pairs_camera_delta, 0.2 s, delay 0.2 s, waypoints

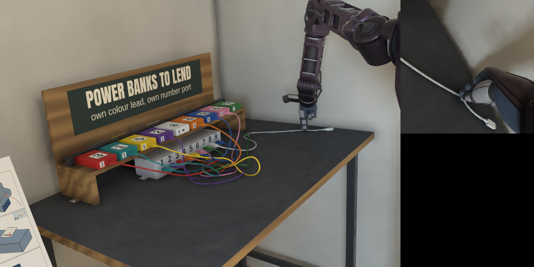R 388 -24 1605, 9 95 28, 19 -30 94, 0, tips 12 37 105, 20 41 105, 6 42 106, -8 34 50, -18 33 45. Base. Camera 1322, -9 -95 -29

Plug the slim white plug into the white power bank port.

position x=-20 y=+16 z=-47 rotation rx=-0.1 ry=+0.0 rz=+0.0 thumb thumb_x=+1 thumb_y=+11 thumb_z=-4 index index_x=-2 index_y=-6 index_z=-2 middle middle_x=-1 middle_y=-7 middle_z=-3 ring ring_x=+0 ring_y=+0 ring_z=-2 little little_x=+0 little_y=+1 little_z=-2 | base forward=+0 left=+0 turn_left=+0.0
